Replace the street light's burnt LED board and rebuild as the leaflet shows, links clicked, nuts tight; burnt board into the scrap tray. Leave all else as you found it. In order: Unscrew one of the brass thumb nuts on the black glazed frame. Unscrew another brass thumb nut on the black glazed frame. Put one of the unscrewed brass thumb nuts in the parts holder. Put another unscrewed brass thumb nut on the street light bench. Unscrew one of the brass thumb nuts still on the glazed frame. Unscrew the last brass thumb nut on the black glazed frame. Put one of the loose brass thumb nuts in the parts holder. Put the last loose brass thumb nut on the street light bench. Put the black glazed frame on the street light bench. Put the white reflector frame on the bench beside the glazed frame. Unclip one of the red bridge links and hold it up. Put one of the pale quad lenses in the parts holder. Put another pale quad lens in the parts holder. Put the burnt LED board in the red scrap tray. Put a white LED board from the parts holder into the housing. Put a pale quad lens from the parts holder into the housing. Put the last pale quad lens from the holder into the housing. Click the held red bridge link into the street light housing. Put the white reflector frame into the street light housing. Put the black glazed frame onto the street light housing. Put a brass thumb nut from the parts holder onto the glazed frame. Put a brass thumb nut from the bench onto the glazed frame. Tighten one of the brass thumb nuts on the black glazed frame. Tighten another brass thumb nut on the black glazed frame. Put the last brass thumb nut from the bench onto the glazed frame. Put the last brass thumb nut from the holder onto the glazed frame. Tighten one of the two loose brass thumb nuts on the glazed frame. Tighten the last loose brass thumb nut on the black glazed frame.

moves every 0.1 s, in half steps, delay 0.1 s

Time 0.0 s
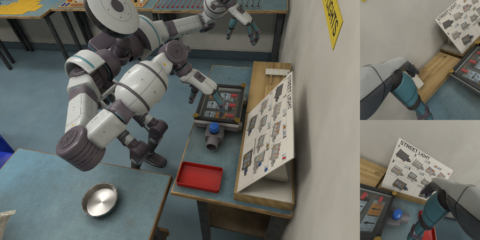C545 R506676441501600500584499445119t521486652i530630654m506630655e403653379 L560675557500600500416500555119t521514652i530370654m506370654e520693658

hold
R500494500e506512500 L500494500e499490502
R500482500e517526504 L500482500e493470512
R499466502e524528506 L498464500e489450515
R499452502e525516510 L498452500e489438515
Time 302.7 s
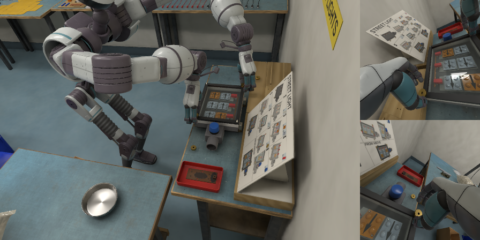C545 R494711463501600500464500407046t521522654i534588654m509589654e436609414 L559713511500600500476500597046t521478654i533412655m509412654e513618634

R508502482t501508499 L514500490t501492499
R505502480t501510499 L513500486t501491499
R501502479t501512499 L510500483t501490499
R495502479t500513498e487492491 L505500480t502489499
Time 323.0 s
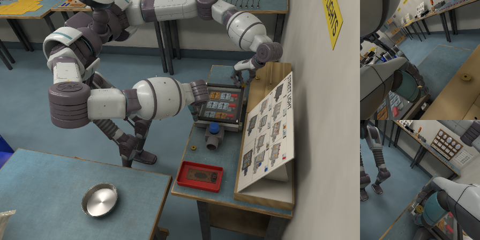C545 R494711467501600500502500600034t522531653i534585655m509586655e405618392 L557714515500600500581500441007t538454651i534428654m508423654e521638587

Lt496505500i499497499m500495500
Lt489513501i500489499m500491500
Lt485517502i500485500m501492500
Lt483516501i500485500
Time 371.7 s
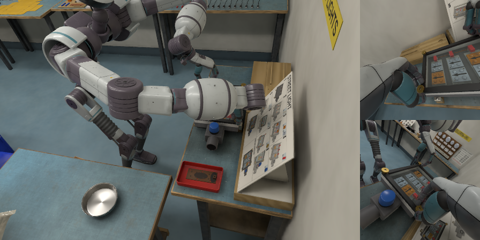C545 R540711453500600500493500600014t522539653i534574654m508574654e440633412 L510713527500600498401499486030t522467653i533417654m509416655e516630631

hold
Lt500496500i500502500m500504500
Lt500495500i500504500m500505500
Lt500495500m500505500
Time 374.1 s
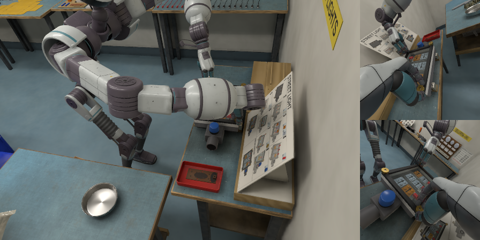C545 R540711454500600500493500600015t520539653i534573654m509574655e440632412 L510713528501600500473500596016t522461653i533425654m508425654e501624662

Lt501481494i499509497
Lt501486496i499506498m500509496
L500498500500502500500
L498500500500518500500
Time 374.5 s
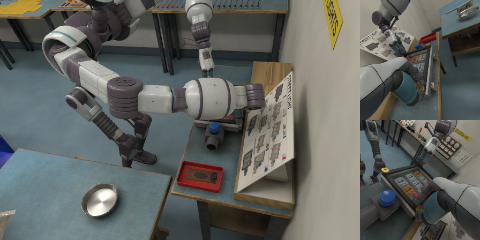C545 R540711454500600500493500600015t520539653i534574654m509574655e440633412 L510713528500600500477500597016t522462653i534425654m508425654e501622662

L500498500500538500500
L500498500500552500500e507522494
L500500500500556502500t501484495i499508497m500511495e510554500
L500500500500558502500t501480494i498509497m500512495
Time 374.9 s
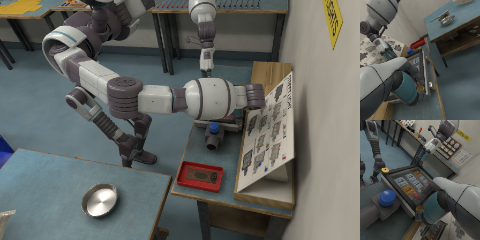C545 R540711453500600500493500600015t520539653i534574654m509574655e440633412 L510713528500600500504500600016t522462653i534425654m509425654e501623661

L498500500500564500500t501479493m500513495
L498498500500570500500i498509497
L500500500500580502500
L500500500502590501500e540518428
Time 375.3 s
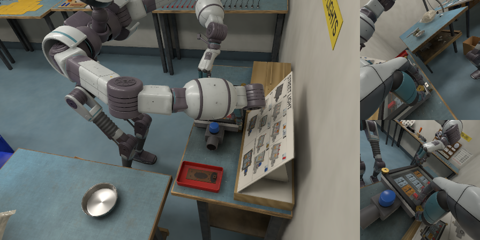C545 R540711453500600500493500600015t520539653i534574654m509574655e440632412 L511713528501600499543500590016t521462653i533426654m509424655e505632657

L500500500502596500500
L500500498502596500500e541508409
L498498500502564501500
L500498500
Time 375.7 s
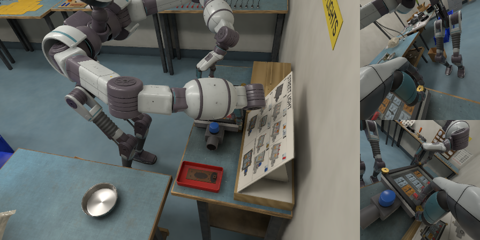C545 R540711453500600500493500600015t520539653i534574654m509574655e440632412 L511714528500600499590500543016t521462653i533426654m509425655e513637642

L500498500502504500500
L499498502501500498500
hold
L500498500502504500500
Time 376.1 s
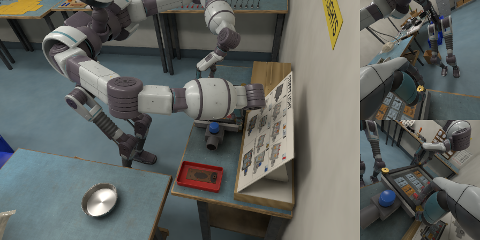C545 R540711453500600500493500600015t520539653i534574654m509574655e440633412 L511714528500600500594500533016t522462653i533426654m509425655e514637638

L500498500500540500500e514492457
L500500500500584498500
L500500500501606498500e527492403
L500498500502612500500
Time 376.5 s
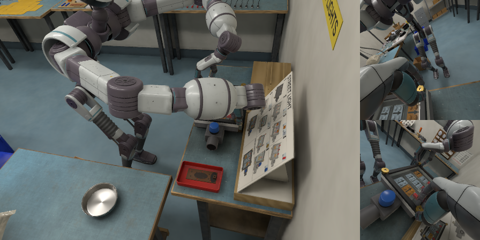C545 R540711453500600500493500600015t520539653i534573654m509574655e440632412 L511714528500600499600500494016t524463653i533426654m509426654e517636630

L500498500504612499500e518482407
L500500500503608497500t496478493e512468417
L500498500503572497500
Rt502521493 L500498502501530498500e501484481
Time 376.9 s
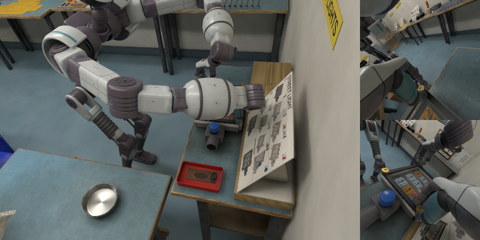C545 R540711453500600500493500600015t520539653i534573654m509574655e440632412 L510714528499600499567500426014t526462653i533425654m509429653e520633612

hold
Lt494479493m499507496
Rt501516495i498492497m500491496 Lt495483495i499508498m499506497
Rt500506499i499497499m500496499 Lt498493498i500503499m500502499
Rt500499500i500501500m500501500 Lt501500500i500499500m501500500
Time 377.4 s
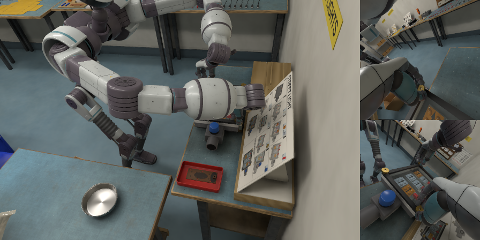C545 R540711453500600500493500600015t519539653i534574654m509575655e440633412 L511714528500600499563500422015t525462653i534425654m508429653e520631610

Lt500501500m501499500
Ri500501500m500501500 Lt500501500i500499500
Rt500499500i500501500m500501500 Li500499500m500499500
Rt500498500i500503500m500502500 Lt499502500i500497500m500497500
Rt501493500i500508500m500508499 Lt498506500i500494500m500491500
Rt501492500i500510500m500511499 Lt496508500i500493500m501486500
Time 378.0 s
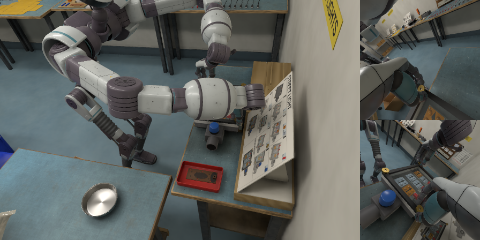C545 R540711453500600500493500600021t519536653i534577654m509578655e440633412 L511713528500600500563500422021t526465653i534422654m509426654e520631610

Rt502495500i500507500m500508499 Lt496505500m501486500
Rt501499500m500503500 Lt497501500m500494501
Rm500499500 Lt498498500i500499500m500500501
hold
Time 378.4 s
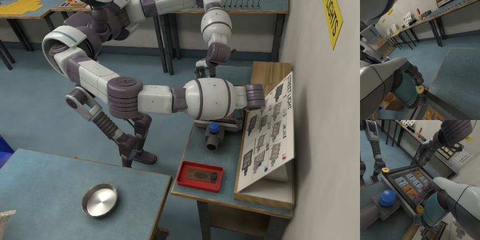C545 R540711453500600500493500600036t521530653i534585654m509587654e440633412 L511713528500600499563500422036t522471653i534416654m509412654e520631610

Lm500502500
hold
hold
R500500500500460500500t500502500i499498500m500498500 L500500500500460500500t500499500m500501500e498504517
R500498500500418500500t501504500i499499500 L500500500500418500500t500493499i500503500m500504499
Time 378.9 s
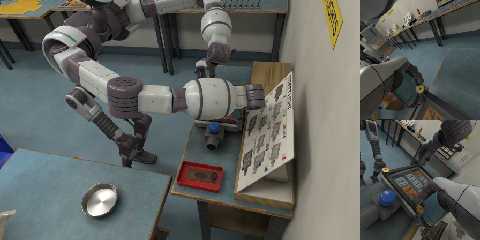C545 R540711453500600500491500600035t521531653i534585654m509586654e440633412 L511713528500600499565499424034t521469653i534415654m509415655e520631610

R503500505500400500500t500500501i500500501m500499500 L505500503500400500500t500499500i500501500m500501500e490510566
R505500505498398500500t500502500i500500501m500499500 L505500505499398502500t500494499i500503500m500503499
R501500504496398501500t501510498i500495499m500495499 L500498502498398500500t500502500i500499500m500499500e479506590
R498498500496398501500t501500500i500499500m501500500 L496498501498398500500
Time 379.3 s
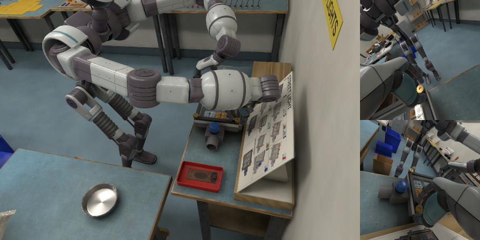C545 R540712453502600502428500569031t521533653i534585655m509584654e453636427 L511714528501600501599500485027t521465653i534417654m509417654e518633622

R500498500496398501500t500498501 L498496500498398500500i500499500e467496601
R500500502497398503500t499494501m500502501 L500498500496398501500
R501498504496398501500t499497500e518468533 L502498500496400499500e461492600
R500500502496406501500t500499500 L500498502496406501500
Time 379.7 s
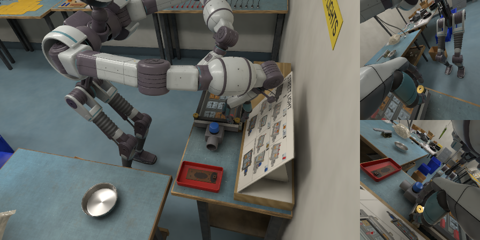C545 R540712453501600502401501513030t522533653i534584655m509584654e462634439 L511713528501600502588498547031t521467653i534416654m509416654e513633641

R500498500496440501500 L498496500496440501500e470488561
R500498500498476500500 L498498499496476501500
R501500498
hold
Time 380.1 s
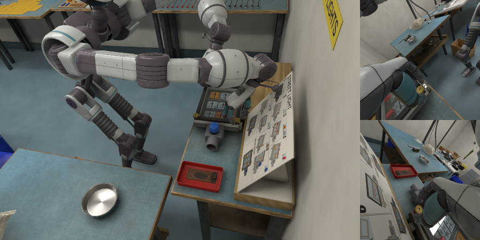C545 R540711454500600501405501468031t521532653i534584655m509583655e462629440 L510713528500600501559499581031t521467653i534416654m509416654e507631652

R500502500498500500500
hold
L499498502
L500500502
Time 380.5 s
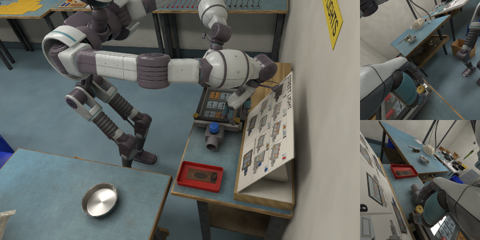C545 R540711454500600500405500468031t521532653i534584655m509583655e462629440 L511713528500600500559500581031t521467653i534416654m509416654e507631653

L500500502
hold
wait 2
Rt500504500i500496500m500496500 Lt500497500i500503500m500503500
Rt500506500i500494500m500495500 Lt500496500i500504500m500504500
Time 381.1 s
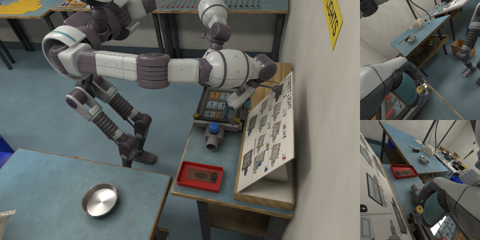C545 R540711454500600500405500468031t521532653i534584655m509583655e462629440 L511713528500600500559500581031t521467653i534416654m509416654e507631653

R500500500500502500500i500494500m500495500 L500502500500502500500i500504500m500504500
Rt500505500i500494500m500495500 Lt500497500i500505500m500504500
Rt500500499i500494500m500495500 L500500500500502500500t500497500i500504500m500504500
R500500500i500494500m500495500 Li500505500m500504500
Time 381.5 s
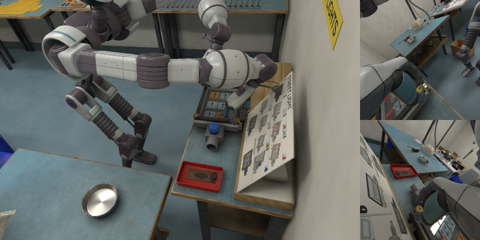C545 R540711454500600500405500469021t522536654i534577655m509578655e462629441 L510713528500600500559500580022t521464653i534421654m509420654e507631653

R500502500500502500500m500500499 Lt500502500i500505500m500499500
Rt501511498i499496498m500496498 L500500500500502500500i500505500
R502500500500502500500t502520495i498493497m500493496 Li500505500
Rt502523494i498492496m499490496 Lt501492499i499503499m500505499
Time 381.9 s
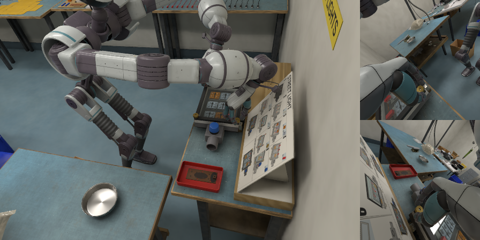C545 R540712454500600500405500470019t521536653i534573655m509576654e462629441 L510713528500600500560500580020t521464653i534426655m509421655e507632653

R500500500500502500500t501517496i499493498m499492497 Lt501485497i499505498m499508498
R500500500500508500500 L502500500500508500500t502479494i498508496m499511496
R498500500500540500500 L502500500500542500500t501483495m499509497
R498500500500576500500t501517495i498491497 L502500500500576500500t501485496i498508497e533512434
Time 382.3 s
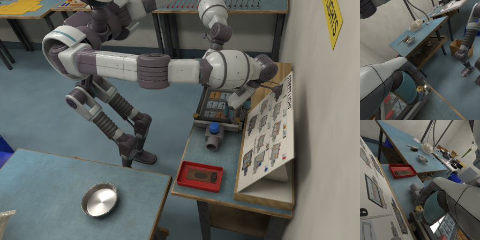C545 R540712454500600500404500471016t522539653i534574655m508575654e463630441 L510713528500600500561500579016t522461653i534427655m509422654e508632652

R500502498502596500500e494526485 L500502498500596500500t500484495i498510496m500510496e540506414
R498500499502600500500t503520494i498490496m500492497 L500500498502600500500t498482494i498512496m500510496
R498500500502600500500t505522493m500490496 L500500498502600500500t496480493i498513496m500510496e535500401
R498502500502600501500t506520494m500491496 L501500496502600500500t494480493i498510497e531496400
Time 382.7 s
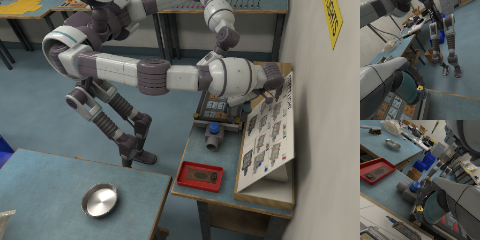C545 R540711453501600500406501533015t518539653i534573655m508575654e461634438 L511713529500600499596500528012t528459652i533429654m508424654e514634637

R498500500502600500500t508522494i497491497m500490496 L501500496502602500500t491481493e525492403
R498500500502600500500t510523493i497491497m499489495 L499502496504602499500t488482494e520486406
R500500502503600497500m499488495 L499502496503600497500
R500500502503592497500t513523493 L498500490501594498500t492483494e511488427
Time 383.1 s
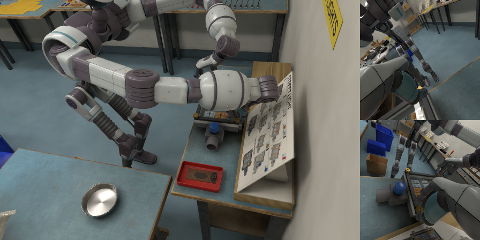C545 R540712453500600498451501587014t515540653i534571654m509576654e451635423 L511713529500600499591500458007t532456652i533432653m508425654e519633619

R500500502505560497500 L496502491502562500500e506490451
R498500499504524499500t515523493i497488496m500491496
L495504497502506500500
Rt517523493i497487495m500494497
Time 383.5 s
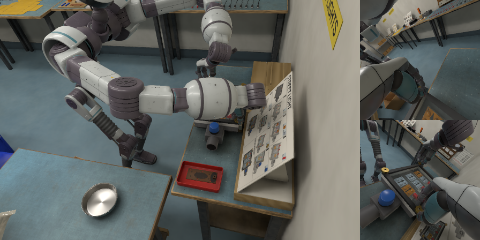C545 R541711454500600500492500600013t514540652i534573655m508572653e441633413 L511713529500600499564500423005t533453650i533430654m508425654e520631611

Rt513518495i498490496m500495498 Lt493489497i499508497
Rt504506499i499497499m500498499 Lt491496498i499502498m500505497
Rt500499500i500501500m499500500 Lt489508502i500492500m501496499
Rm500501500 Lt489517503i501485501m501491500
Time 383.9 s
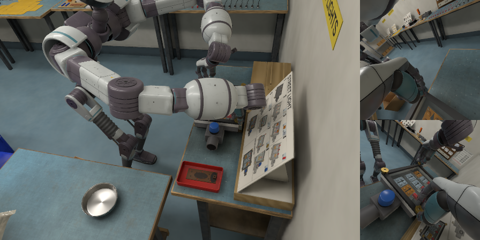C545 R541711454500600500493500600013t514540652i535574655m509573653e440633412 L511713529501600500563500422003t533451650i533430653m508425654e520631610

Rt501499500i500501500 Lt488519504i501485502m501490501
Ri500501500m500501500 Lt488519503m500492501
Rt502498500i500503500m500503500 Lt492511501m500497501
Rt504494500i499509500m500508500 Lt499502500i499500500
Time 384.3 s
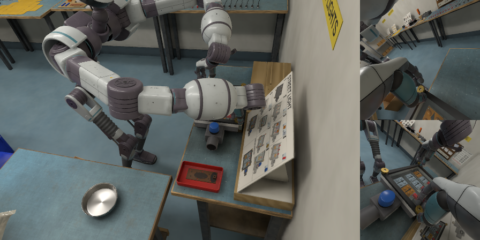C545 R540711454500600501493500600017t512537652i535575655m508574653e440633412 L511713528500600500563500422030t523467653i534416655m509416654e520631610

Rt507491500i499510499m501512500 Lt502497500m500501500
Rt506494501i499507500m501512501 Li500501500
Rt504498501m501505501
Rm500500501
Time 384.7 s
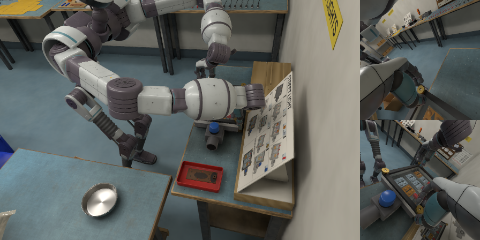C545 R540711453500600500493500600033t518531653i534584654m509584654e440633412 L511713528500600500563500422036t520471654i533415655m509414655e520631610

Rt501501500
Rt501501500
Rm500499500
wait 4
L500500498
hold
hold
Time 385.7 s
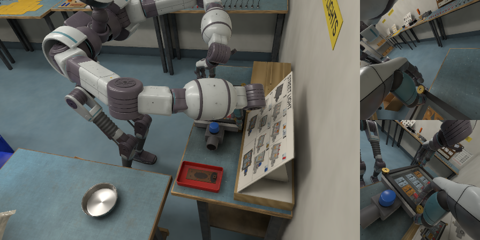C545 R540711453500600500493500600034t521531653i534585655m509585655e440633412 L511713528500600500563500422034t521470654i534415655m509415654e520631610

hold
R500500500500452500500t501503500i500498500m500499500
R500500500500404500500t501509498i500495499m500496499e578514584
R505502505500382500500t500501500i500499500m500499500 L502502501
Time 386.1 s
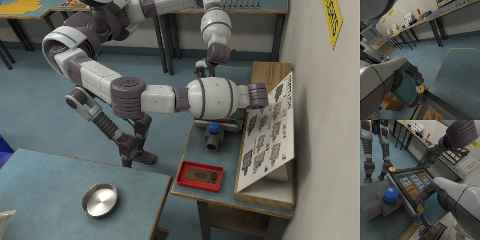C545 R540711453501600501471499596032t521532653i534584655m509585655e442634414 L510713528500600500563500422034t521470654i534415655m509415654e520631610

R505502503498380500500
R500502502496378501500
R500498502496378501500e548480579
R500498502494380501500
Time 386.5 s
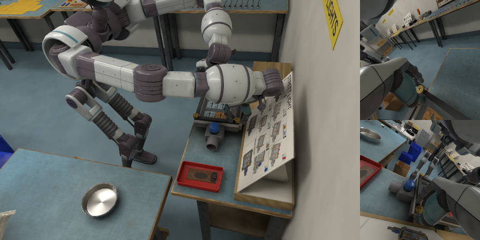C545 R540712453502600502413500550030t521533653i534584655m509584655e458636433 L511714528500600500563500422034t521470654i534415655m509415654e520631610

R500498502494380501500
R500498502496378501500
R500498500496378501500e487442491
R500498500496380499500
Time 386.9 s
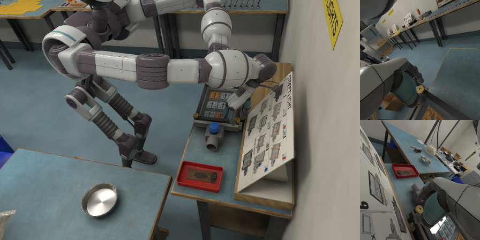C545 R540712454500600502406501465031t521533653i534584655m509584655e462629440 L511714528500600500563500422034t521470654i534415655m509415654e520631609

R498498500498388499500
R498500500498428500500
R500500500500472500500
R502502501500494500500
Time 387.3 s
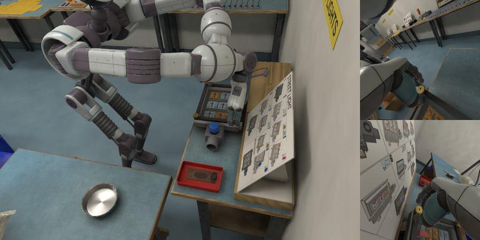C545 R540711454500600500455500411031t521532653i534584655m509584655e457619434 L510713528500600500563500422034t521470654i534415655m509415654e520631609

hold
Rt500502500i500498500m500498500
Rt500505500i500494500m500495500
R498500500500502498500m500495500
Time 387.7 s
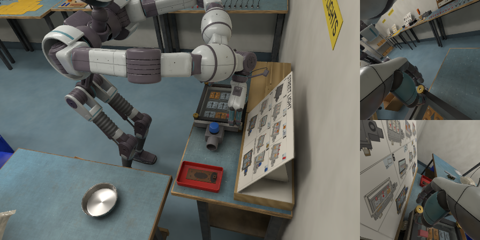C545 R540711454500600500456500410029t521533653i534583655m509583655e456618434 L511714528500600500563500422034t521470654i534415655m509415654e520631609

Rt500505500i500494500m500495500
R500502500500502500500t500499500i500494500m500495500
Ri500494500m500495500
R500500500i500496500m500498500
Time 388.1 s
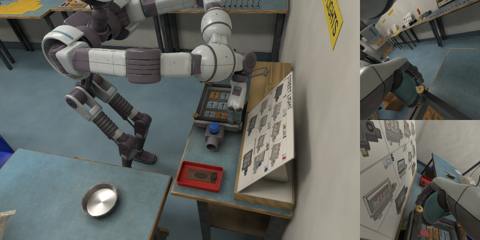C545 R540711454500600500455500411021t521535654i534576655m509577655e456618434 L511714528500600500563500422034t521470654i534415655m509415654e520631609

R500500500500502500500t501511497i499497498m500497498
Rt502521495i499494497m500494497
Rt503527492i498490496m499491495
hold
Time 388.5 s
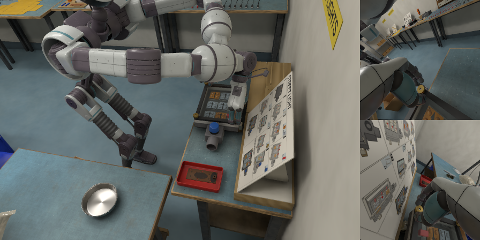C545 R540712454500600500454500411017t522537653i534574654m509576654e457619434 L511714528500600500563500422034t521470654i534415655m509415654e520631609

R500498500500502500500i498489496m499489495
R500498498500510500500t502523493i498488496
R500500498500548500500m500490496e517518520
R500500498500592500500
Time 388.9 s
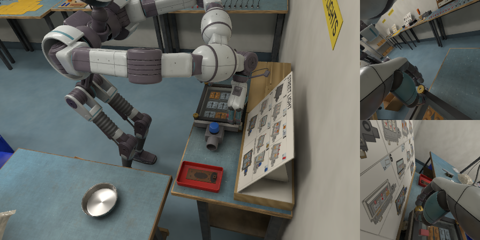C545 R540712454500600500451500413016t522538653i534574654m508575654e457619435 L511714528500600500563500422034t521470654i534415655m509415654e520631609

R500500500500614500500
R500500500500618502500
R496500501502618501500
R495500503502620500500t513521493i497492497m499486494e500538490
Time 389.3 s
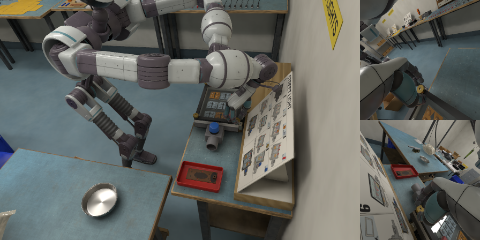C545 R541712453501600500405501468014t513540652i534571654m509577655e462629440 L511714528500600500563500422034t521470654i534415655m509415654e520631610

R496502501500620500500t517521494
R500502498502620500500i497490496m499491496
R500504498504620499500
R499510494502620501500t506516495i498490497m500492497
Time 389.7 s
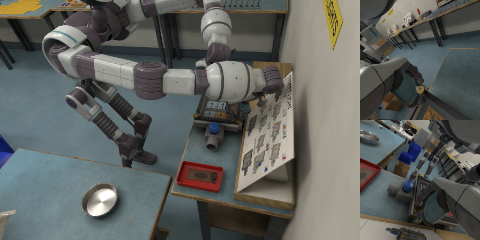C545 R540710454501600499420502560003t520548650i533571653m508571652e459635435 L511713528500600500563500422034t521470654i534415655m509415654e520631610

R499514494504620501500e414498396
R499514494504612499500m500494498e409488399
R499514496503572497500t508513496e434490432
R501514496503530497500t510514496m499491496 L504502499
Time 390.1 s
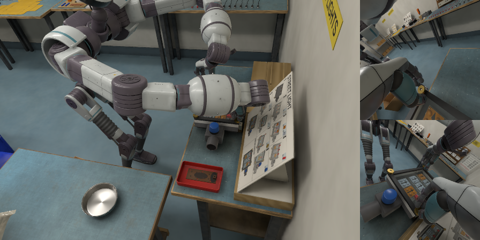C545 R540710454499600499480501598001t513548650i533566652m509573653e444633416 L510713528500600500563500422034t521470654i534415655m509415654e520631610

hold
hold
Rt511513496m499491496
Rt511506499i500501500m499496498
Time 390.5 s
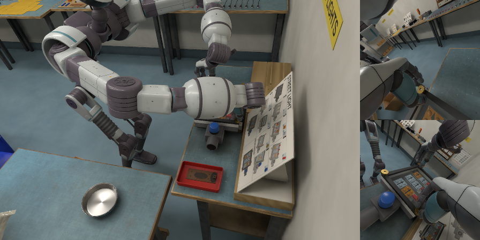C545 R540710454500600501493499600001t512549650i533566652m509574654e440633412 L511713528500600500563500422034t521470654i534415655m509415654e520631610

Rt510492502i501511501m500505499
Rt510483503i502518502m500511500
Rt509481504i501518502m500512501
Rt509479504i500512501
Rt508480504i499504501m500503501
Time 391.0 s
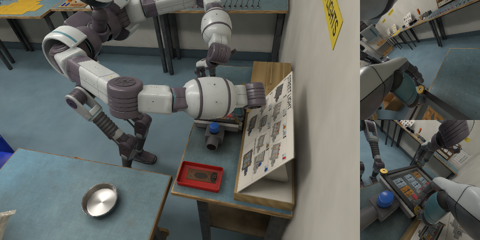C545 R541710454501600501493499600014t516546649i534579654m509580653e440633412 L511714528500600500563500422034t521470654i534415655m509415654e520631610

Rt503492501
Rt499501500i500499500
Rt497505500
hold
